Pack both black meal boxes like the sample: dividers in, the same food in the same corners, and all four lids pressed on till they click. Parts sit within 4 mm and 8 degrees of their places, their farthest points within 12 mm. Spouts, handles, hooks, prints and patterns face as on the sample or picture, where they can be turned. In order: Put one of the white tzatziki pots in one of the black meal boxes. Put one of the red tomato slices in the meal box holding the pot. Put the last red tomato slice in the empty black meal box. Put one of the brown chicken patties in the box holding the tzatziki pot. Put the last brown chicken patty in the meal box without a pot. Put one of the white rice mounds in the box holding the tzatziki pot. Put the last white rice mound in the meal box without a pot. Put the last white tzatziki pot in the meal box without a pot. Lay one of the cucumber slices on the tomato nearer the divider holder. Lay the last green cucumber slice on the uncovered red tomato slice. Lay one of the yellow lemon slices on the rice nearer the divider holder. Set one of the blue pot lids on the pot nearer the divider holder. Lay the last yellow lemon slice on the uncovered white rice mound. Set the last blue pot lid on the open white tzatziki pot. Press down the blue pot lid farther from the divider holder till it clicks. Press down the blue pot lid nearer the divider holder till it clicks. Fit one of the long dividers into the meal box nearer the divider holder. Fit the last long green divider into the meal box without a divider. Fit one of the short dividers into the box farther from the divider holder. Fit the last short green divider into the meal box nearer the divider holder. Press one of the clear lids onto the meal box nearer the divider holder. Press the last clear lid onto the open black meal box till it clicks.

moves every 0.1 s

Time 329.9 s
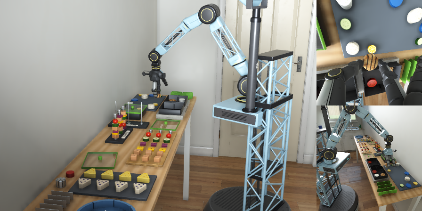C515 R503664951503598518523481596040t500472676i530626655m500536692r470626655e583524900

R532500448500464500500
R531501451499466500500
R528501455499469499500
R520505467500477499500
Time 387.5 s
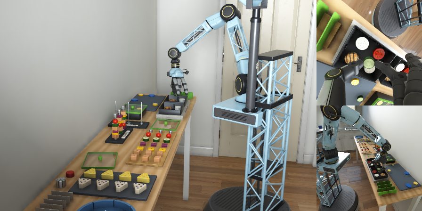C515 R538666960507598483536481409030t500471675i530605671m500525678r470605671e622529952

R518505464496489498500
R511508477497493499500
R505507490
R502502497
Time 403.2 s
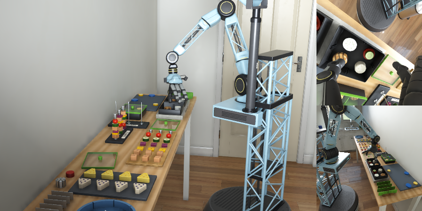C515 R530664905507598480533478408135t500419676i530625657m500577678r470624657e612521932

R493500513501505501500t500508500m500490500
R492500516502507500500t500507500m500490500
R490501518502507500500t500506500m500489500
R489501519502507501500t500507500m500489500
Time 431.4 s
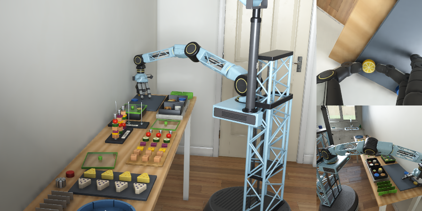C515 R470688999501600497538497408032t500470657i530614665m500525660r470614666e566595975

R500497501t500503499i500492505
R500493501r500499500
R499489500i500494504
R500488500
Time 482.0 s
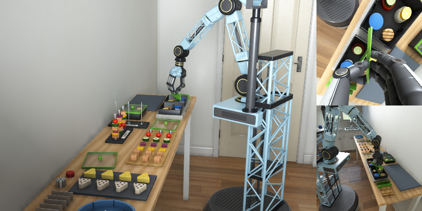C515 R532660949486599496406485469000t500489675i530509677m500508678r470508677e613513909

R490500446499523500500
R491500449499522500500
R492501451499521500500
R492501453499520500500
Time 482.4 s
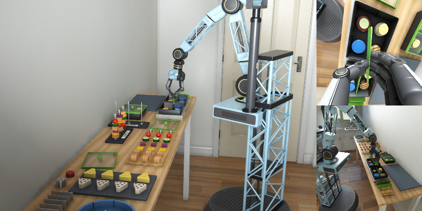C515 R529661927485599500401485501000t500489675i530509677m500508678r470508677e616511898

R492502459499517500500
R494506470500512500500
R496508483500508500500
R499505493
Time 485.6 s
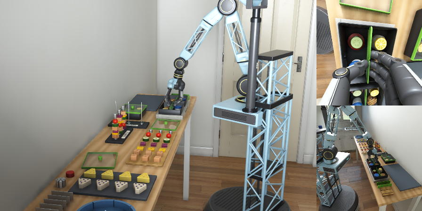C515 R527673916482598503403481518000t500487675i530510677m500509678r470509678e608513896

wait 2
Rt500500499i500501500m500501500r500501500
Rt500498500i500502500m500502500r500502500
Ri500503500m500502500r500502500
Rt500498500i500502500
Ri500501500
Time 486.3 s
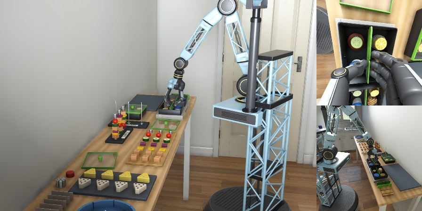C515 R527673916482598503403481518004t500484675i530513678m500512678r470512678e608513896

Rm500503500r500502500
Rt500499501i500501500r500503500
hold
hold
R500491500i500501500
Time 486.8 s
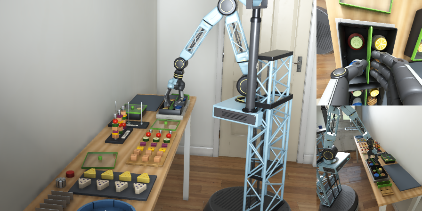C515 R527673916482598503403481518008t500483676i530514678m500515678r470515678e608513896

R501483500500500499500
R506486498499500494500t500499500
R509495497498501489500
R506505498498501491500
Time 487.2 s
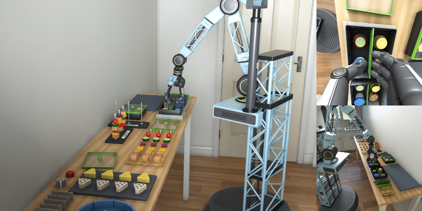C515 R529668915490599501402490519009t500483676i530515678m500515678r470515678e610512895

R504511499499500495500
R503513500
R501512500
R501509500i500499500
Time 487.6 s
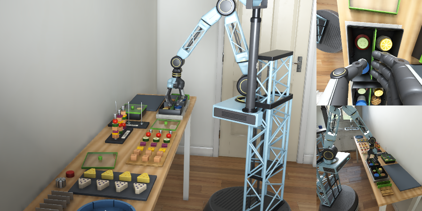C515 R530672915494600501402494519010t500482676i530516678m500516678r470515678e606513896

hold
hold
R502493501500501499500r500500501
R503483506500503499500
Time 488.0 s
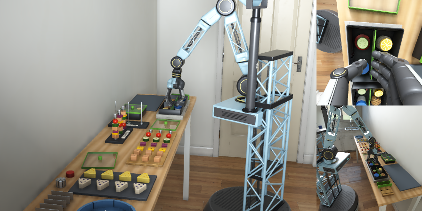C515 R530671915494600501402494519010t500482676i530515678m500515678r470515678e607513896

R506483525500514500500
R510490546500526501500
R511497559500533502500
R513499562501535502500
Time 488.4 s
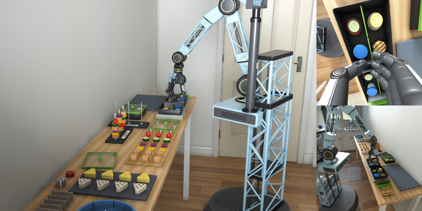C515 R534666932493600503414493551009t500482676i530515678m500515678r470515678e610512898

R513500563502535501500
R513501564502536501500
R513501564502536501500
R513501563503536501500
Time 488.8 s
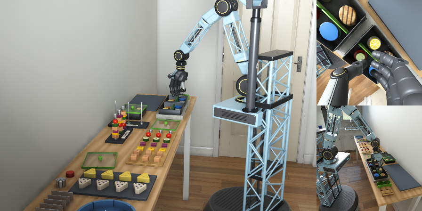C515 R539667960495600508453491588009t500482676i530515678m500515678r470515678e606514904

R512500563503536501500
R512500562503536500500
R512503560503534499500e472514513
R510505553503530499500e471516514
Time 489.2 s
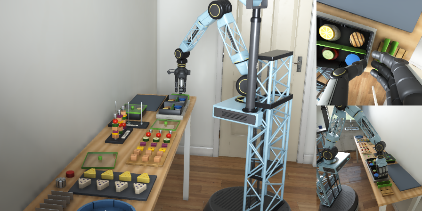C515 R545667987500599512505488599009t500482676i530515678m500515678r470515678e596520911

R506511536502520500500e476514513
R503515519502510500500e482511510
R501511506502504500500
hold
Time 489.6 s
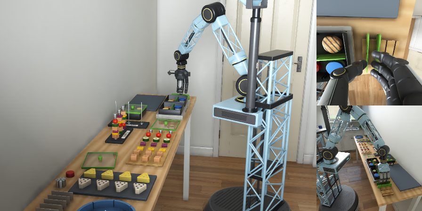C515 R547672998503599514525486596009t500482676i530515678m500515678r470515678e589524916

hold
R500500500
R500501500
hold
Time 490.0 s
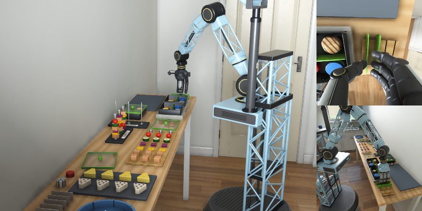C515 R547672998503599515525485596009t500482676i530515678m500515678r470515678e589524915

hold
hold
R500508499
R501515499499500499500
R501516499
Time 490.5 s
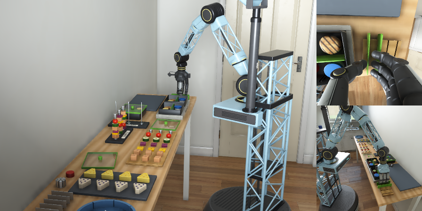C515 R547675997504599514525485596009t500482676i530515678m500515678r470515678e587526917

R500512500
R501507500
R500502500
hold
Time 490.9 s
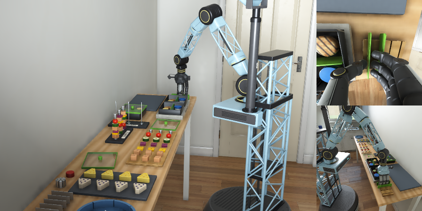C515 R547679997504599514524486596009t500482676i530515678m500515678r470515678e585527918

hold
hold
Rt500503500i500497500m500497500r500496500
Rt500505500i500495500m500495500r500494500
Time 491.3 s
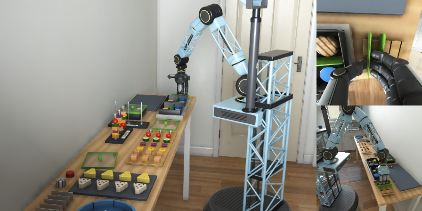C515 R547679997504599514524486596008t500483676i530514678m500515678r470514679e585527918

Ri500495500m500495500r500494500
Rt500505500i500495500m500495500r500495500
Rt500501500i500499500m500499500r500499499
Rt500512494i500494497m500494497r500493496
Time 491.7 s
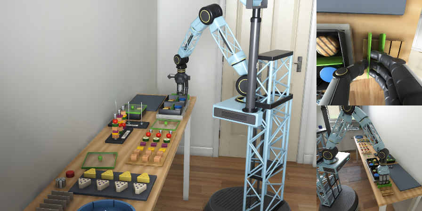C515 R547679997504599514524486596000t500486676i530510678m500510679r470509679e585527918

Rt500525486i500488494m500487494r500486493
Rt500534479i500482491m500482491r500481491
hold
R500496500r500481491
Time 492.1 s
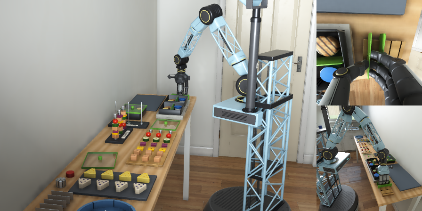C515 R547679997504599514524486596000t500489675i530509677m500508677r470508677e585527918

R500486500i500482491
R500473498
R500459495
R497458482
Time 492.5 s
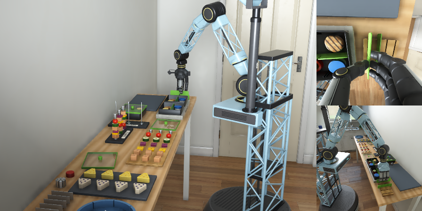C515 R547668996504599514524486596000t500489675i530509677m500508677r470508677e591522913

R492472461500499500500
R487488444
R486497438500499499500
R487500437
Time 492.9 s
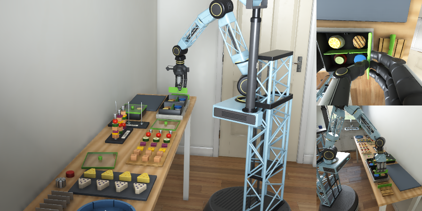C515 R542660975503599515523485596000t500489675i530509677m500508677r470508677e600516900

R487501437499498500500
R487501437
R487501438499499500500
R487501438499499499500
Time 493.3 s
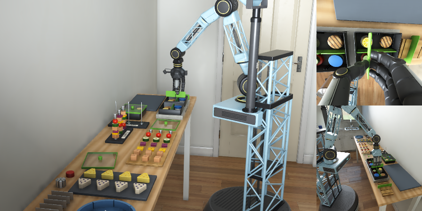C515 R537660948503599515521485597000t500489675i530509677m500508677r470508677e606513890

R486500438499498499500
R487501439
R488501442499499500500
R490503453
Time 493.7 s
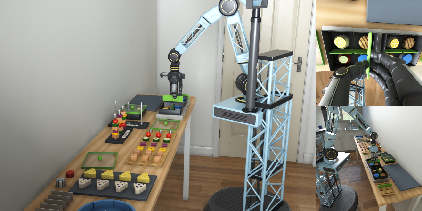C515 R531660921504599515519485597000t500489675i530509677m500508677r470508677e608512883

R494507468
R497508483
R499504494
hold
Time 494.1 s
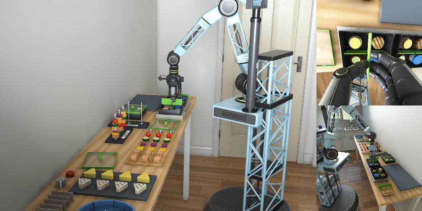C515 R530663912504599515519485597000t500489675i530509677m500508677r470508677e606513881

R500500500499499501500
hold
hold
hold
hold
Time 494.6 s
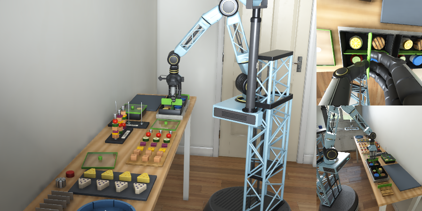C515 R530663912503599514518486597000t500489675i530509677m500508677r470508677e607512881

hold
R501504501
R502508501
R502509501
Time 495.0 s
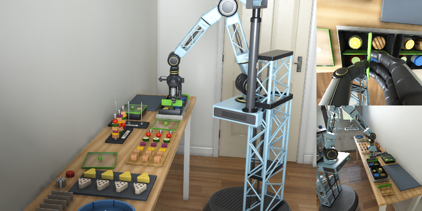C515 R530665912503599514518486597000t500489675i530509677m500508677r470508677e606513881

R500507500
R500506500
R500506500
R501507500
